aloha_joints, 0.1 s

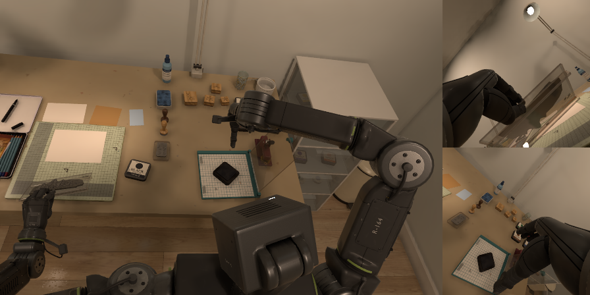R joints 147 18 -114 101 -74 71 -102, 473 -5 358, 0 0 -100, 100 -3 0, 81, tips 13 -10 103, 18 89 104, 3 90 105, -11 90 102, -24 88 86. L joints 73 108 -121 113 86 57 -9, 398 492 108, 89 1 -45, -45 -1 -89, 0, tips 14 -32 103, 18 -43 106, 3 -42 104, -10 -40 101, -23 -39 91. Torso joints 599. Camera -82 160 979, 61 -16 -77, -6 -98 16
[1.269, 1.888, -2.117, 1.973, 1.503, 0.995, -0.159, 0.00, 0.014, -0.032, 0.103, 0.018, -0.043, 0.106, 0.003, -0.042, 0.104, -0.010, -0.040, 0.101, -0.023, -0.039, 0.091, 2.562, 0.312, -1.989, 1.769, -1.299, 1.233, -1.780, 1.00, 0.013, -0.010, 0.103, 0.018, 0.089, 0.104, 0.003, 0.090, 0.105, -0.011, 0.090, 0.102, -0.024, 0.088, 0.086, 0.599]

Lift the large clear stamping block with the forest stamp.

[1.270, 1.898, -2.105, 1.982, 1.501, 0.989, -0.161, 0.00, 0.016, -0.057, 0.090, 0.015, -0.020, 0.094, 0.004, -0.035, 0.100, -0.009, -0.036, 0.099, -0.023, -0.038, 0.091, 2.563, 0.313, -1.989, 1.769, -1.300, 1.233, -1.779, 1.00, 0.013, -0.010, 0.103, 0.018, 0.089, 0.104, 0.003, 0.090, 0.105, -0.011, 0.090, 0.102, -0.024, 0.088, 0.086, 0.599]
